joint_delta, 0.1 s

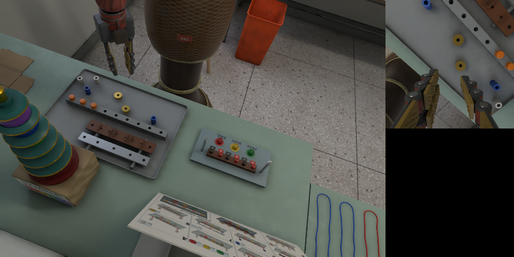R joints 24 11 43 102 1 24 -57, 447 -184 148, 0 1 -100, 52 -85 -1, 35. Torso joints 340. Base. Camera 1016 -1 743, -53 8 -84, -6 99 13

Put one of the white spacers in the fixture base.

R562519501484488496491500 B500500500
